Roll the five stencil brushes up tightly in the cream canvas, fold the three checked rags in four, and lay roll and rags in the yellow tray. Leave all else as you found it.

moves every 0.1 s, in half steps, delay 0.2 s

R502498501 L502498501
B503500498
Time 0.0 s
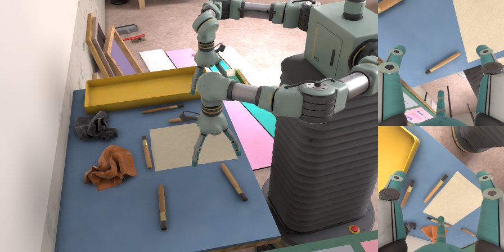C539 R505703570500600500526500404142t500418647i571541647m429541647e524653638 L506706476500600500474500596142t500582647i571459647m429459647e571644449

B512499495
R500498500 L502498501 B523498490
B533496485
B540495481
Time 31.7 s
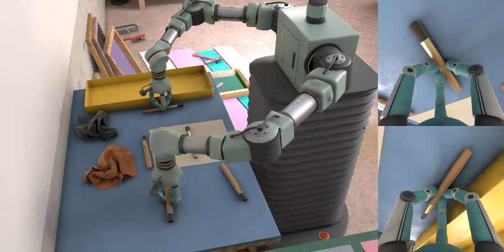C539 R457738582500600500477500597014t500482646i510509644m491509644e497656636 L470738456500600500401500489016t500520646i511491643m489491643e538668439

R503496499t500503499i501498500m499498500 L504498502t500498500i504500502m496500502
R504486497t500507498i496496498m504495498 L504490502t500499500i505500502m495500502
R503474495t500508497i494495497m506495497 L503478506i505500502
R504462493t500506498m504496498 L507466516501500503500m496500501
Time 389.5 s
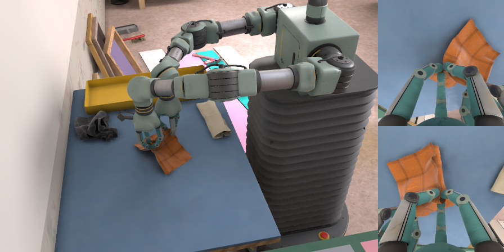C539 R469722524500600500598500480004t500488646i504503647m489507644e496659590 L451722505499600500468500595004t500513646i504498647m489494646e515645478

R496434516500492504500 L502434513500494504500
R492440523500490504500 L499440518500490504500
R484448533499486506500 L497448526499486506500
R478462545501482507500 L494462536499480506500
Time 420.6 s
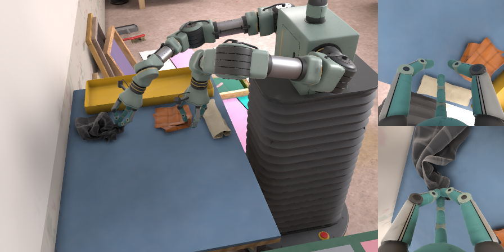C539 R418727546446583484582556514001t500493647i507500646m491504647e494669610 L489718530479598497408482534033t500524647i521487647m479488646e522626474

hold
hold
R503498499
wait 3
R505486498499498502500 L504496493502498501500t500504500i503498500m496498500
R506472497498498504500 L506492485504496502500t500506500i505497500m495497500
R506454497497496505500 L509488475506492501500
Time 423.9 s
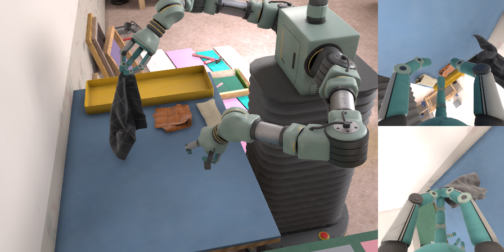C539 R439654519435562456556578526001t500493647i507501646m491504647e497634611 L495707476457577547411473462044t500530647i526485647m474485646e580649415

R558460457501490507500 L492498448538484501500
R559460455502490505500 L491498450538486501500
R556462456500490504500 L492500452538488501500
R552466460500490504500 L492498457535490499500
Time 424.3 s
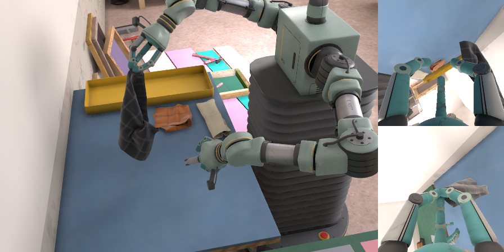C539 R448646510435559452551580530001t500493647i507501646m491504647e498628607 L493707466451564559416484449044t500530647i526485647m474485646e588655413

R545472468500490504500 L493498462530490498500
R536478476 L497496473523492499500
R527482485501496503500 L498498483516494500500
R516488493 L500496491509498500500
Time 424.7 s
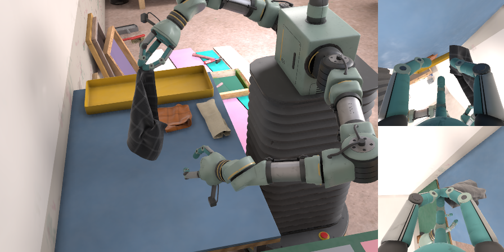C539 R457641502436558449547582533001t500493647i507501646m490504647e500624602 L491707458448551568419496441044t500530647i526485647m474485646e591659412

R508494498 L501498498504500500500
hold
hold
L501496503
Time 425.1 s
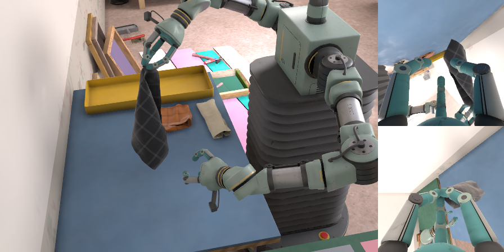C539 R459639501436557448546582534001t500493647i507501646m490504647e501622600 L491707456447547570420500440044t500530647i526485647m474485646e591661412

hold
hold
L503496504
R502498505 L502494505
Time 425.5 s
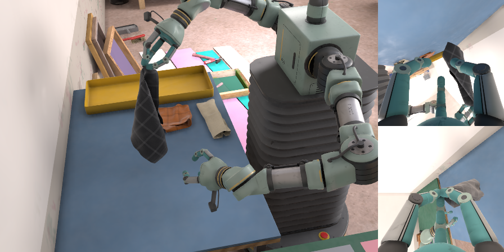C539 R459640501436557448546582534001t500493647i507501646m490504647e501622600 L491707456447547570420500440044t500530647i526485647m474485646e591661412

hold
hold
L503496504
R503496504
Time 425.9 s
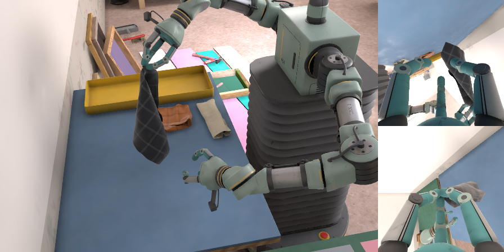C539 R459640501436557448546582534001t500493647i507501646m490504647e501622600 L491707456447547570420500440044t500530647i526485647m474485646e591661412

hold
hold
hold
hold
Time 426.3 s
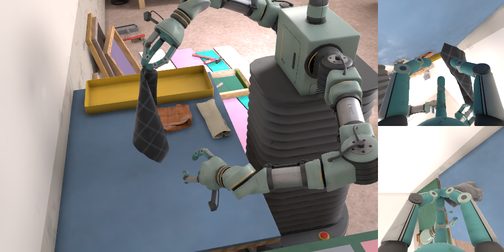C539 R459640501436557448546582534001t500493647i507501646m490504647e501622600 L491707456447547570420500440044t500530647i526485647m474485646e591661412

hold
hold
hold
hold
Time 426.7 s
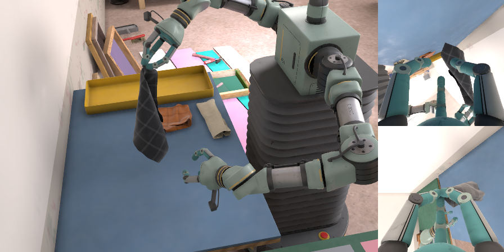C539 R459640501436557448546582534001t500493647i507501646m490504647e501622600 L491707456447547570420500440044t500530647i526485647m474485646e591661412

hold
hold
hold
hold
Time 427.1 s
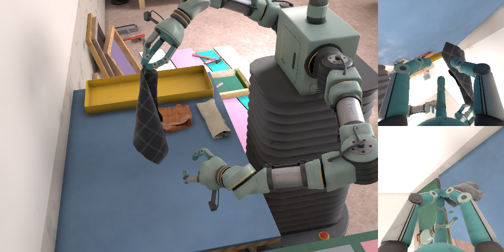C539 R459640501436557448546582534001t500493647i507501646m490504647e501622600 L491707456447547570420500440044t500530647i526485647m474485646e591661412

hold
hold
hold
hold
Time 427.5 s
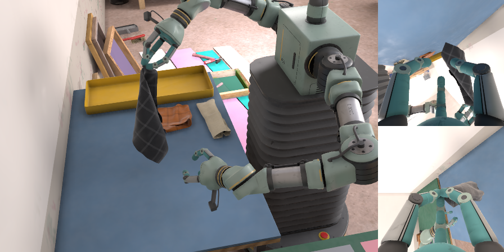C539 R459640501436557448546582534001t500493647i507501646m490504647e501622600 L491707456447547570420500440044t500530647i526485647m474485646e591661412

hold
hold
R503496504504496502500 L502498505
R503496504508492502500 L501500510
R502494505513488505500 L503502515502500501500
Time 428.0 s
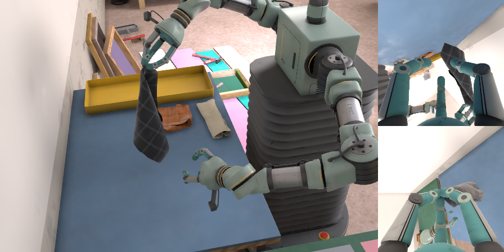C539 R459640501437557448546582534001t500493647i507501646m490504647e501622600 L491707456447547570420500440044t500530647i526485647m474485646e591661412

R503492506519486506500 L504502518
R503490506523482508500 L503502520
R503490506527480508500 L502504522502500501500
R503490506527478508500 L504506523
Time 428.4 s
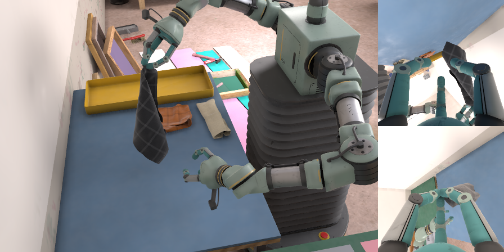C539 R459639501439560449541579545001t500493647i507501646m491504647e502621600 L491707459447546571420500440044t500530647i526485647m474485646e591661412

R502490508527478508500 L503506524504500502500
R502490508528478506500 L503504524
R502490508528476506500 L503504524
R505490507527476508500 L504504523501500503500
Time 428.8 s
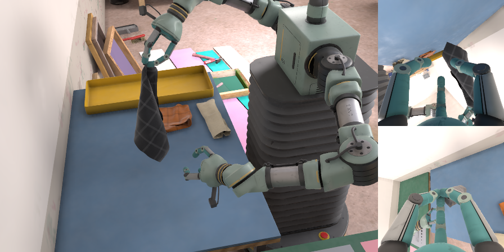C539 R460638502442566452530572563001t500493647i507501646m491504647e504617599 L491709462446545572420500440044t500530647i526485647m474485646e590662413

R503492506526476507500 L504504523503500504500e488498500
R503490506526476507500 L504504523e490500501
R503490506526474507500 L504504523
R503492506525472509500 L504506523502498501500
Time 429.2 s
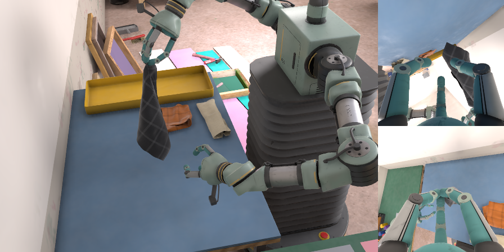C539 R460637503446572456517561578001t500493647i507501646m491504647e506613596 L492710466446543572420500440044t500530647i526485647m474485646e590662413

R503492506522472510500 L502504522
R502494508522472510500 L502504522502500501500
R502494508522474510500 L503504520502500501500
R502494508522472510500 L503504520504500502500
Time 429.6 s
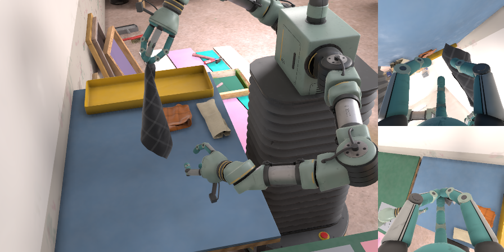C539 R460636504450575458500549587001t500493647i507501646m491504647e508611594 L492712469445542572421500439044t500530647i526485647m474485646e589663413

R503492506522472510500 L503504520
R505492507522472510500 L503504520
R505492507522472510500 L503502520501500503500
R503494506520472509500 L503502520
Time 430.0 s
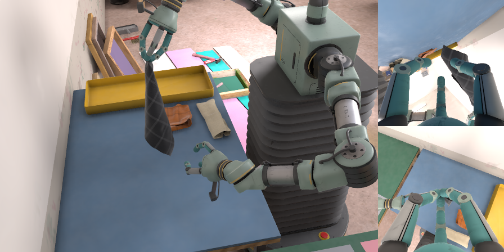C539 R460636505452578460482535592000t500493647i507501646m491504647e509609593 L492713473445540573420500439044t500530647i526485647m474485646e588664413

R503494506520470509500 L505502521502500501500
R503494506520470509500 L502504522502500501500
R502492508520470509500 L503504520502500501500
R503494506518474508500 L502504517502500501500
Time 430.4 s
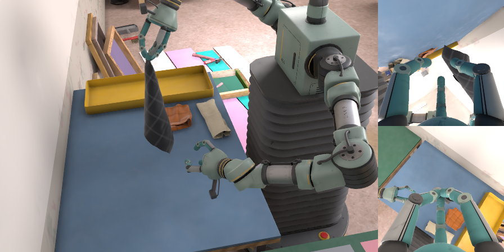C539 R461635505455581462463522590000t500493647i507501646m491505647e511608591 L492714476444539573421500439044t500530647i526485647m474485646e588665413

R503494506514478508500 L503502515502500501500
R504496505511484506500 L502500513
R503496506507488504500 L501498510
R503496504
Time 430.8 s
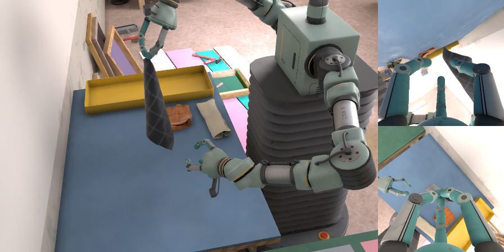C539 R461634506457583464449510585000t500493647i507501646m491505647e512607590 L492715479444538574420501439044t500530647i526485647m474485646e587666413

R503496504502496501500
L503498504
hold
hold
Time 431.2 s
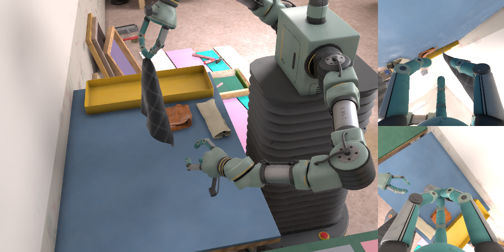C539 R461634506457583465445507583000t500493647i507501646m491505647e512606589 L492715479444538574420500439044t500530647i526485647m474485646e587666413

hold
hold
hold
hold
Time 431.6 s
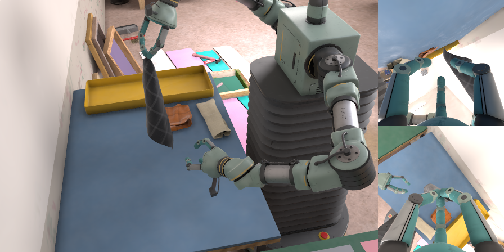C539 R461634506457583465445507583000t500493647i507501646m491505647e512606589 L492715479444538574420500439044t500530647i526485647m474485646e587666413

R503498504
hold
hold
hold
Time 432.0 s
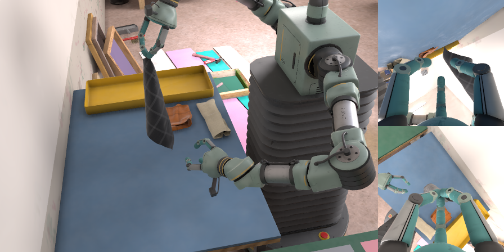C539 R461634506457583465445507583000t500493647i507501646m491505647e512606589 L492715479444538574420500439044t500530647i526485647m474485646e587666413

hold
hold
hold
hold
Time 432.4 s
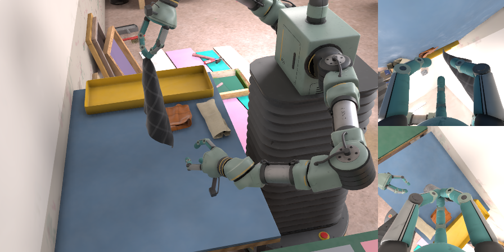C539 R461634506457583465445507583000t500493647i507501646m491505647e512606589 L492715479444538574420500439044t500530647i526485647m474485646e587666413

hold
hold
hold
hold
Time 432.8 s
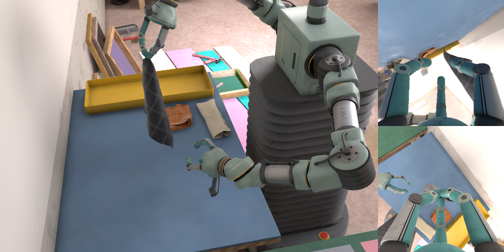C539 R461634506457583465445507583000t500493647i507501646m491505647e512606589 L492715479444538574420500439044t500530647i526485647m474485646e587666413

hold
hold
hold
hold
